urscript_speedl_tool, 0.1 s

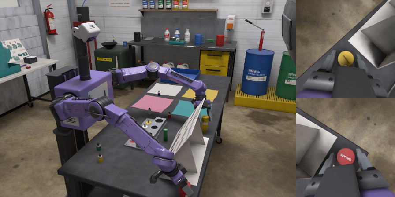R 142 766 805, 47 87 18, 36 0 -93, 67. L 338 734 1329, 13 84 -53, -97 0 -24, 60. Base. Camera 817, -1 40 92, 100 2 0

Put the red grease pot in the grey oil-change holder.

speedl(in_tool([-0.002, -0.002, 0.010, 0.00, 0.00, 0.00]), a=5) # right
rq_move(73) # right
speedl(in_tool([-0.001, 0.003, 0.012, 0.00, 0.04, 0.00]), a=5) # left
rq_move(100) # left
set_base([0.000, 0.000, 0.00])
